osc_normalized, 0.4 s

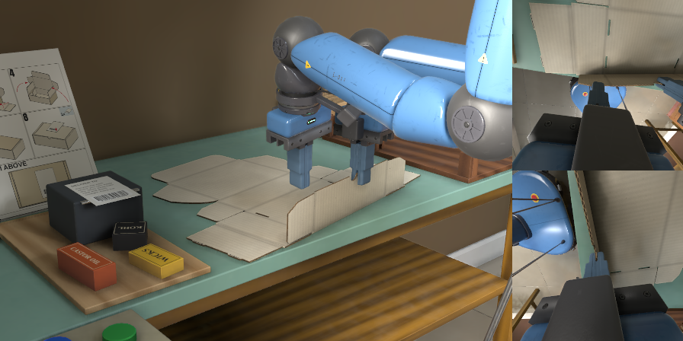R 445 -47 65, 0 1 -100, 100 0 0, 2. L 450 128 106, 8 -15 -99, -14 -98 14, 0. Base. Camera -181 964 466, 62 -72 -32, -76 -65 0

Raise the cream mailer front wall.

[0.000, 0.000, 0.000, 0.000, 0.000, 0.000, 0.99, -0.070, 0.090, -0.281, 0.041, -0.015, 0.165, 0.99, 0.000, 0.000, 0.000]
